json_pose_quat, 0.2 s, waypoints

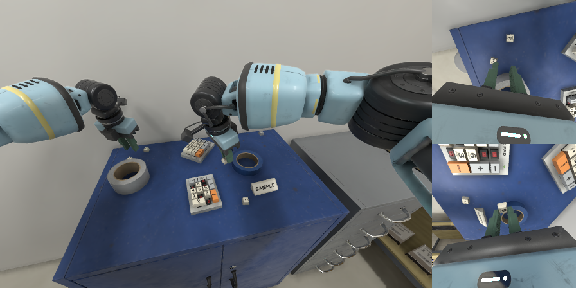R 558 -83 97, 11 -25 -96, 92 38 0, 17. L 672 249 74, 17 -5 -98, -31 -95 -1, 25. Base. Camera 195 -9 436, 78 -8 -62, -11 -99 0
{"right": {"position": [0.558, -0.083, 0.097], "rotation": [0.115, 0.550, 0.824, -0.074], "gripper": 0.017}, "left": {"position": [0.672, 0.249, 0.074], "rotation": [0.012, 0.983, -0.159, 0.089], "gripper": 0.025}, "base": [0.000, 0.000, 0.000]}

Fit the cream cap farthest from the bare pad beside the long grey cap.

{"right": {"position": [0.528, -0.035, 0.083], "rotation": [0.112, 0.613, 0.778, -0.085], "gripper": 0.014}, "left": {"position": [0.685, 0.270, 0.049], "rotation": [0.012, 0.979, -0.182, 0.087]}}
